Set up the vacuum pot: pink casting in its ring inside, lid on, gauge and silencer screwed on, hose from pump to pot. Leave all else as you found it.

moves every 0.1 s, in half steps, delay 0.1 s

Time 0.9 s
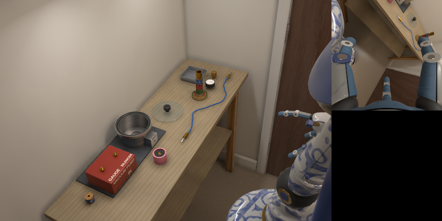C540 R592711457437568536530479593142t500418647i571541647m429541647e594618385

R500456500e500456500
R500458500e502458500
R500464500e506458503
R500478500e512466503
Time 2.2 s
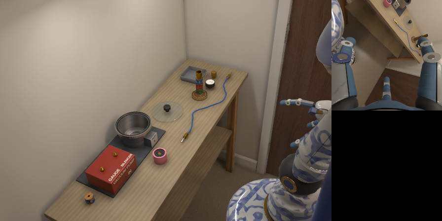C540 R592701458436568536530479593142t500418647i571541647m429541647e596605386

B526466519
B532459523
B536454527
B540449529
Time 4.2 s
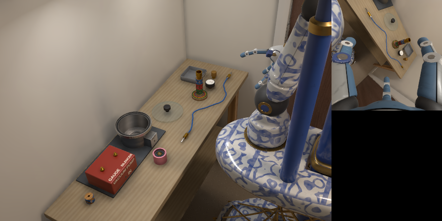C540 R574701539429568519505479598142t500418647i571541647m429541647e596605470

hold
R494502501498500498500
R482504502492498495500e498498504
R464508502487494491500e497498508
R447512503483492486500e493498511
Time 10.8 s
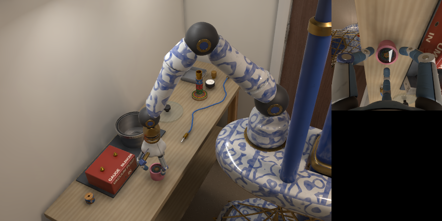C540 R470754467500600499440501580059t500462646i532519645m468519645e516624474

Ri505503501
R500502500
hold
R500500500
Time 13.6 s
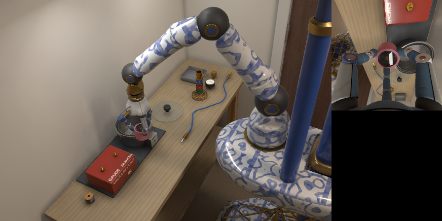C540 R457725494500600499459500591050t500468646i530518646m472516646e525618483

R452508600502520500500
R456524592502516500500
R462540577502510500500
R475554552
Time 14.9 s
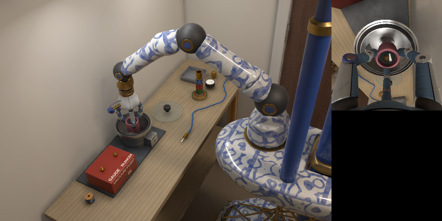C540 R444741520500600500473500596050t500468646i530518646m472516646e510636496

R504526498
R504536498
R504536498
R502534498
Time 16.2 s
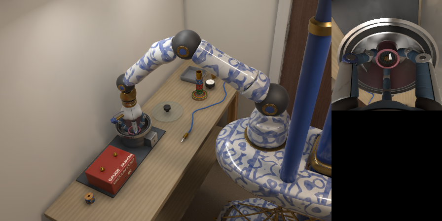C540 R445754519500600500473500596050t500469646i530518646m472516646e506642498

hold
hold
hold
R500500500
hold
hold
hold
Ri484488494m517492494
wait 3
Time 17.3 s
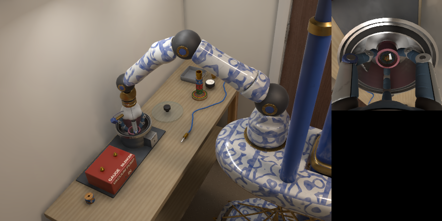C540 R445754519500600500473500596050t500469646i530517646m472517646e506642498

Rt500511497i487491496m513493496
R500502500t500504499i495496499m505497499
R502504500t500499500i501500500m499500500
Rt500499500i501500500m499501500
R500504500t500498500i501501500m498501500
Rt500498500i501501500m498501500
Rt500497500i502501500m498502500
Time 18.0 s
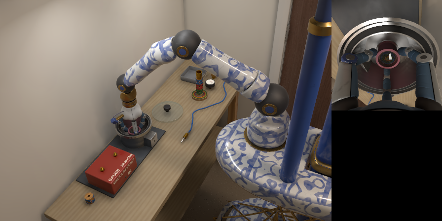C540 R445754519500600500473500596054t500466647i532518647m471518646e506642497

Ri502501500m498502500
Rt500497500m497502500
Ri502502500
Rt500497500m497503500
Ri503502500m496503500
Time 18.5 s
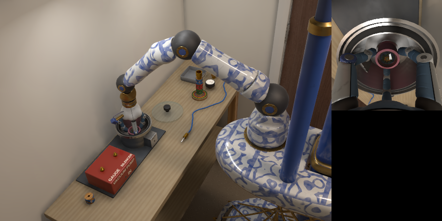C540 R445754519500600500473500596055t500465646i533518647m470517646e505642497

Rt500496500
Ri503503500m496504500
R502498502m495504500
R504480502i504503499
R507458507t500496500m495505500
R522436522t500499500m496504500
R538426540502504504500t500502500i498499500
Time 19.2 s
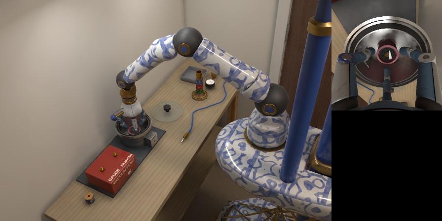C540 R446749520500600500473500596063t500461646i536521646m468520646e507639497

R560434558512520517500i496498501m495503500
R573452568523540534500t500501500m498500500
R583472571525556549500m501498500
R587486573523566555500t500499500i500499500
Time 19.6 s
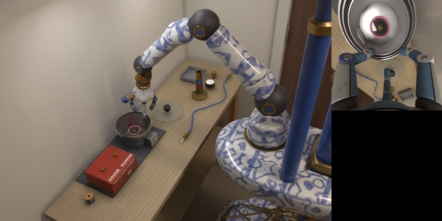C540 R458737532484598512493487599061t500463646i533519646m465522646e520625496

R589498575513570554500m502498501
R587510577503570549500
R582524579494566540500
R573534574489560529500
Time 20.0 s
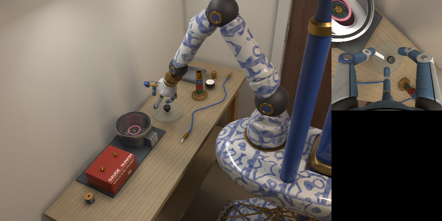C540 R475737548461586532546488588060t500462646i533519646m467520647e534615498

R560538562488542517500
R545540549493522509500
R527534535498508504500
R512528519
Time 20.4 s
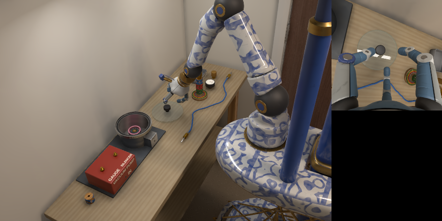C540 R486745560460584537568500574060t500462646i533519646m467519647e541619514

R503516508
hold
hold
hold
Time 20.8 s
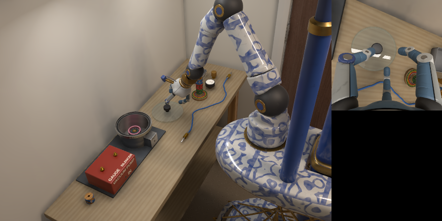C540 R487748562460584537568500574060t500462646i533519646m467519647e541622519

Rt500487501i496498501m503498501
hold
Rt500488500i496498501m503498501
Rt500493499i496498501m503498501
Ri496498501m503498501
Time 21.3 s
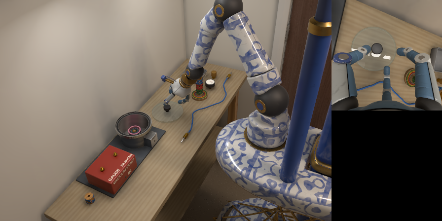C540 R487748562460584537568500574063t500450647i530517647m470518648e541622519

Rt500498500m503498501
Ri496498501m503498501
Ri496498501m503498501
Rm503498501
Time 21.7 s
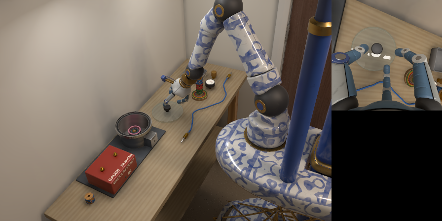C540 R487748562460584537568500574061t500446647i526515649m473516649e541622519

Ri496498501m503498501
Ri496498501m504498501
Ri496498500m505497500
R500502500i495497500m506497500
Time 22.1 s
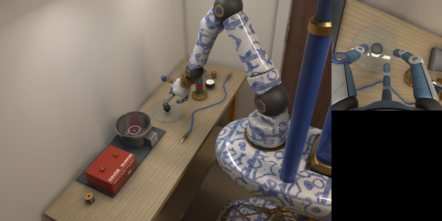C540 R487748562460584537568500574055t500446647i522513650m477514650e541622519

R496512502i494497499m506496499
R490522503498500500500i494497499m506496499
R487528505i494496498m507496498
R489530505i494496498m507496498e475524511
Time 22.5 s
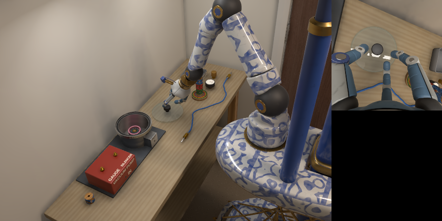C540 R486750562460584537568500574045t500446647i516509649m483510650e540624520

R491530505i494496498m507496498e475524509
R493528505i495497498m506497498e481522512
R496520504e489518513
R498514504e493512509
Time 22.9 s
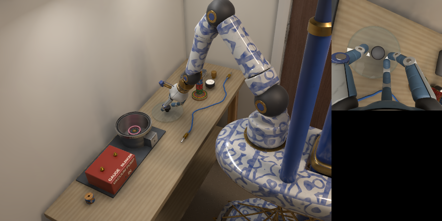C540 R484756564460584536568500574034t500446647i509505647m491505648e535628523

R498506502e496506504
Re498502502
R500500500
hold
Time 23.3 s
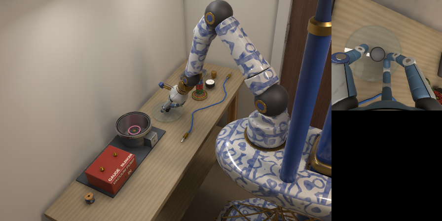C540 R484758564460584537568500574032t500446647i508504647m493504647e534630524

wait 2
Rt500505500i496498500m504498500
hold
Rt500505500i496498500
Rt500505500
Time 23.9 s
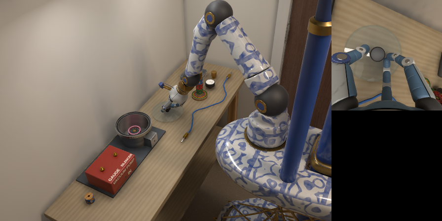C540 R484758564460584537568500574028t500449647i507504647m494504648e534630524

Rt500505500
Rt500505500
Rt500502500i494498497m507497497
Rt500509498i486493491m515492491
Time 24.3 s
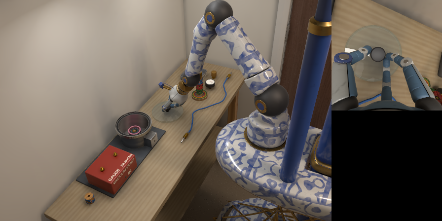C540 R484758564460584536568500574024t500454647i507503648m493503648e534630524

Rt500516496i477488483m523488483
Rt500522494i472486477m529485476
hold
Rt500522494i471486477m530485476
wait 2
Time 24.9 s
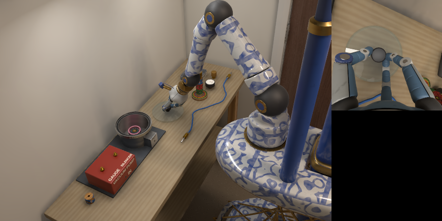C540 R484759564460584537568500574019t500458646i505500646m495500647e534630524

hold
Rt500515497i477490484m524489483
Rt500514497i478490485m523489484
hold
R498486498
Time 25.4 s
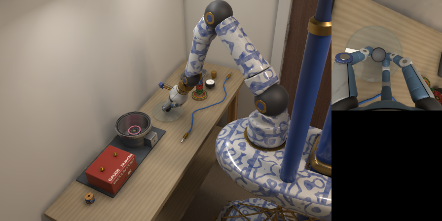C540 R484758564460584537568500574019t500457646i505500647m495501648e534630524

R496464496t500515497
R491436489500498500500t500516496i476490483m524488482
R486408482500492500500
R477394473500486500500t500518496i474488481m527487480
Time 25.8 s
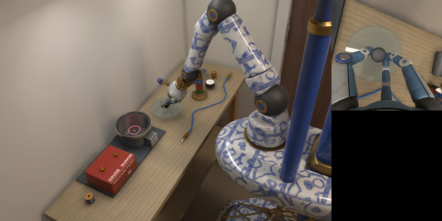C540 R483752563460584536567500574019t500457646i505500647m495500648e536625520

R469392467498480498500t500521495i472487478m529486477
R457410453498476498500t500522494i471486476m530485475
R442436438498476500500
R429464424500474502500
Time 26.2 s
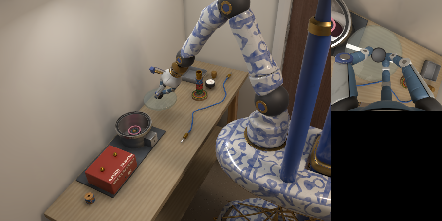C540 R475730554456585530556500583019t500458646i505500647m495500648e544614507

R422484418500474502500
R422496416500476502500
R422498416500478502500
R430500422500482502500
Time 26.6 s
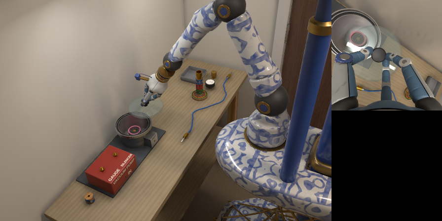C540 R459727537451584522540500592019t500458646i505500647m495500648e540613501

R440504436
R457510453500496502500
R475514471
R491512487
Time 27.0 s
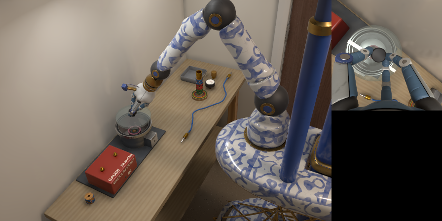C540 R448729525449584519534500594019t500458646i505500647m495500648e532615494

R496506496
R498502498
hold
hold
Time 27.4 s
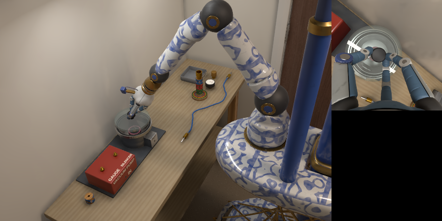C540 R447730524449584519534500594019t500458646i505500647m495500648e530617493

hold
R500508500498500498500
R500516500
R500520500498500498500
R502520498
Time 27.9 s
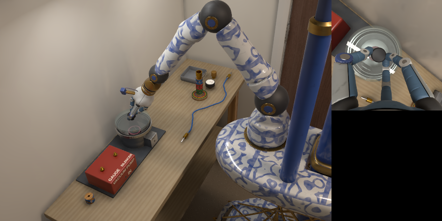C540 R447732524450584518534500594019t500458646i505500647m495500648e528617494

R502518498
R500516500
R500512500
R502508500
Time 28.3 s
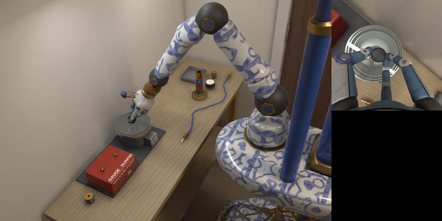C540 R447736524450585518534500594019t500458646i505500647m495500648e526619495

hold
hold
R500498500500500500500
hold
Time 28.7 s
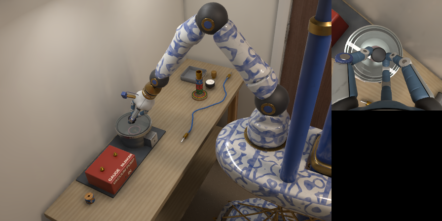C540 R447737524450585518534501594019t500458646i505499647m496500648e526620496

hold
R500500500
R500502500t500518496i474488481m526487480
R500504500t500508499i489495493m512494493
R502506500500500498500t500499500i501500500m499500500
R502508500t500499500i502500500m498501500
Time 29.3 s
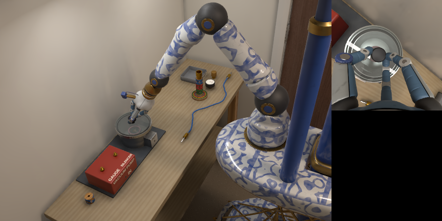C540 R447737524449584518534500594020t500457646i506500647m495500648e526620496

Rt500499500i502501500m497501500
Rt500499500i502501499m497501499
Rt500497500i504502499m496502499
Rt500490500i513509499m488508499
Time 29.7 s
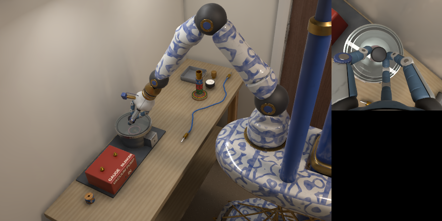C540 R447738524450585518534500594025t500455646i508501648m493502648e525620495

Rt500485500i520514499m480513499
Rt500483500i526518500m474517500
Ri522515500m473517500
Rt500496500m473516500
